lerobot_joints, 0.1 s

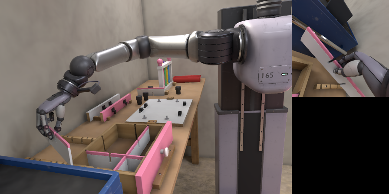R joints 81 122 91 99 -105 -41 27, 308 -617 917, 11 -8 -99, 76 -63 14, 1, tips 13 33 105, 21 47 106, 5 47 107, -9 35 49. Torso joints 722. Base. Camera 762 -263 1135, -95 -19 -27, -16 98 -10
{"j1.pos": 81.2, "j2.pos": 121.5, "j3.pos": 91.1, "j4.pos": 99.5, "j5.pos": -105.1, "j6.pos": -40.7, "j7.pos": 26.9, "grip.pos": 1, "thumb_x.pos": 12.7, "thumb_y.pos": 33.3, "thumb_z.pos": 105.4, "index_x.pos": 20.6, "index_y.pos": 47.1, "index_z.pos": 105.9, "middle_x.pos": 4.9, "middle_y.pos": 46.6, "middle_z.pos": 106.5, "ring_x.pos": -8.5, "ring_y.pos": 35.2, "ring_z.pos": 49.3, "t1.pos": 721.5, "forward.pos": 0.0, "left.pos": 0.0, "turn_left.pos": 0.0}

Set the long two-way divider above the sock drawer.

{"j1.pos": 86.0, "j2.pos": 118.5, "j3.pos": 89.2, "j4.pos": 91.5, "j5.pos": -82.4, "j6.pos": -41.2, "j7.pos": -8.4, "grip.pos": 1, "thumb_x.pos": 13.4, "thumb_y.pos": 43.0, "thumb_z.pos": 102.3, "index_x.pos": 19.0, "index_y.pos": 43.4, "index_z.pos": 104.4, "middle_x.pos": 4.6, "middle_y.pos": 41.9, "middle_z.pos": 104.6, "ring_x.pos": -8.5, "ring_y.pos": 35.2, "ring_z.pos": 49.2, "t1.pos": 721.5, "forward.pos": 0.1, "left.pos": 0.0, "turn_left.pos": 0.0}
